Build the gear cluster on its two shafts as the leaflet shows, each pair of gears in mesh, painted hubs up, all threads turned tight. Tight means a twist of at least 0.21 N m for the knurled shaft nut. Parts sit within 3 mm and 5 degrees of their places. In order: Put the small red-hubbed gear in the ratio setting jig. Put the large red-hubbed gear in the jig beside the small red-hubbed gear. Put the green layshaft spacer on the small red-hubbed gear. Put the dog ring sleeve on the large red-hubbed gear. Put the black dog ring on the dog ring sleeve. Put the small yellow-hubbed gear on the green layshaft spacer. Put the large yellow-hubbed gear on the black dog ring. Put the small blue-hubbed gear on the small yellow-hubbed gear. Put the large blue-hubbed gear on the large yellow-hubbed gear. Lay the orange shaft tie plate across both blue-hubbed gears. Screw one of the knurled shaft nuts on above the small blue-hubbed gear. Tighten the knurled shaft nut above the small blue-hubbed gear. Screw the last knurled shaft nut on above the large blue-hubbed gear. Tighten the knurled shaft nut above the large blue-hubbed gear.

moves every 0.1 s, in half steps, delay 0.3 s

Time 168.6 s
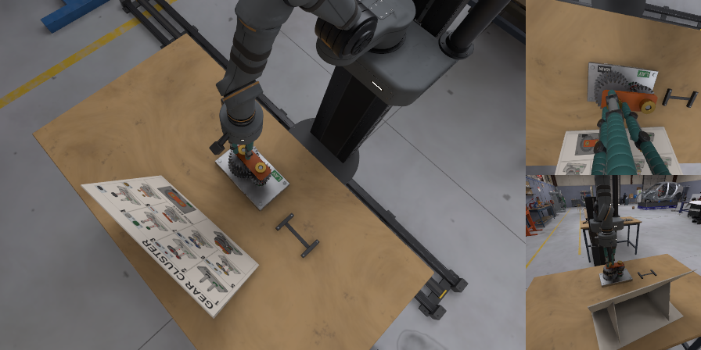C570 R495702340500600500599500483029e515575355

R501500499500520500500
hold
hold
R501500499500506500510
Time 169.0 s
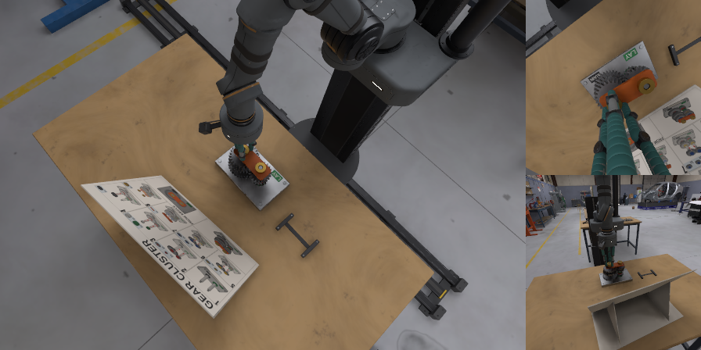C570 R495702340500600500579500439029e516575354

R501500499500502500508
R500500500500460500500
R500500500500414500500
R499500501500394500500
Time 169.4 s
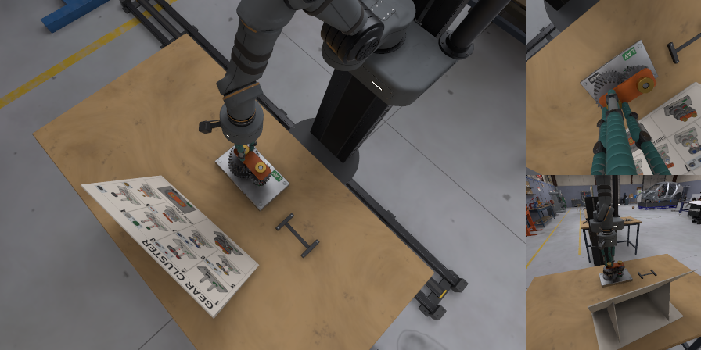C570 R495702339500600500578500438038e516575354

R500500500500392500500
R500500500500392500500
R500500500500392500500
R500500500499392499500
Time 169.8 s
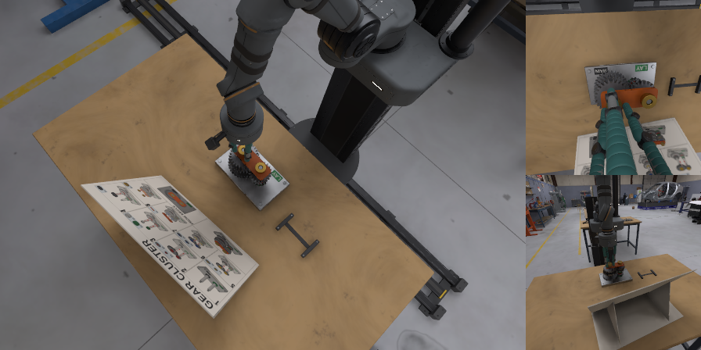C570 R495702339500600500600500506038e515575354

R500500500499392499500
R500500500500392500500
R500500500500392500500
R500500500500390500500
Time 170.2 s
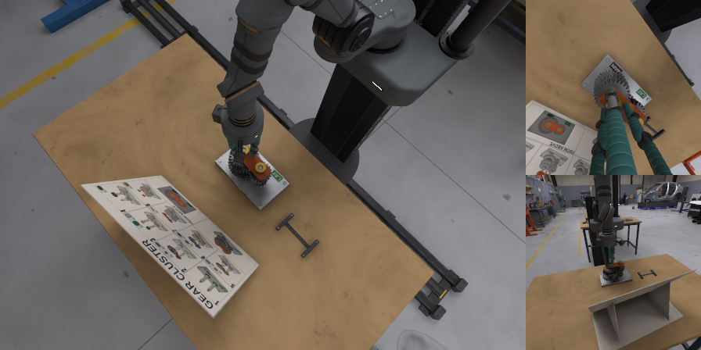C570 R495702339500600500563500578038e514575356

R500500500500390500500
R500500500501392499500
R500500500501392499500
R499500499499392499500
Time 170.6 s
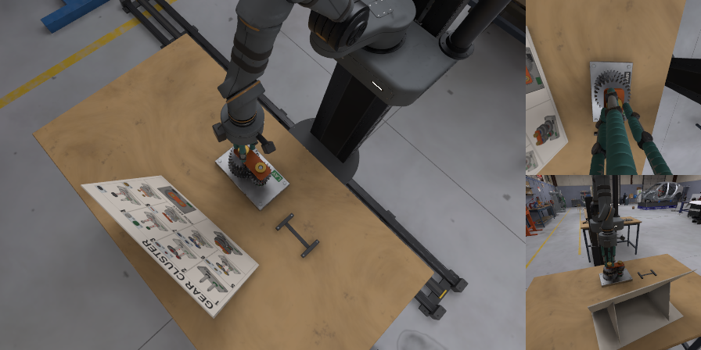C570 R495702339499600500484500599038e514575357

R500500500499392499500e495506517
R499500501500392500500
R500500503500392500500
R501500499500392500500
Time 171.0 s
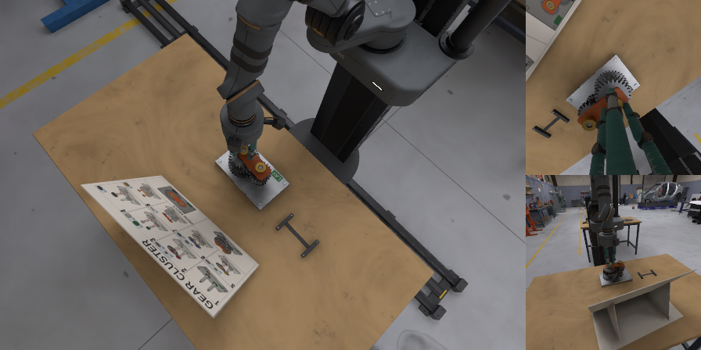C570 R495702339500600500416500555038e513576359

R501500499501398499483
R500500500501430499500
R497500500500468500500
hold
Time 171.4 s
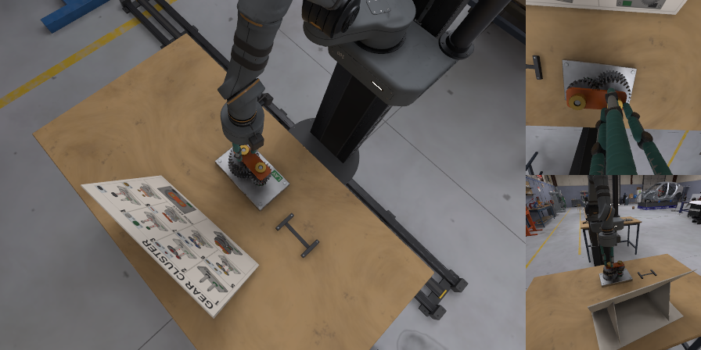C570 R495702339500600500403500477038e513577361

R501500499
R501500499500500500500
hold
hold
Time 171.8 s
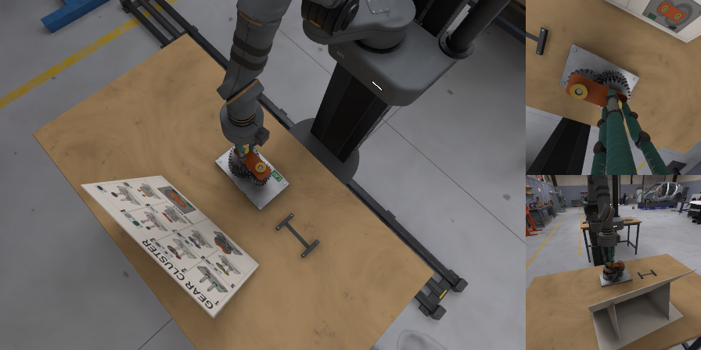C570 R495702340500600500407500464030e513577361

hold
R501500499499544499500
R501500499499588499500
R501500499500602500500
R501500499500604500500
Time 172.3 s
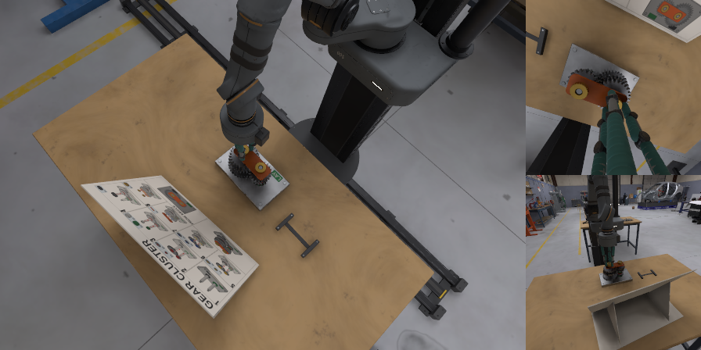C570 R495702340500600500403500476029e513577361

R501500499500604500500
R501500499500604500500
R501500499499604501500
R501500499499604501500
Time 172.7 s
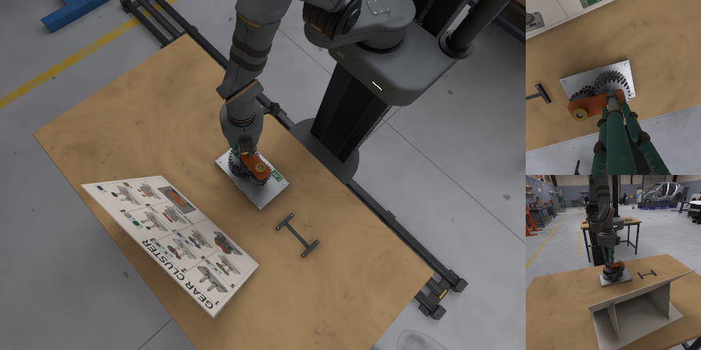C570 R495703340500600500415500552029e513576360

R501500499500604500500
R501500499500604500500
R501500499500604500500
R501500499500604500500
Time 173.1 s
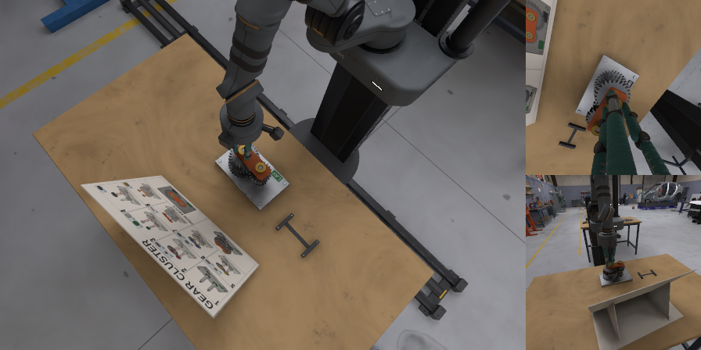C570 R495703340500600500477500597029e513576358

R501500499500604500500
R501500499500602500500
R501500499500588500500
R501500499500576500500
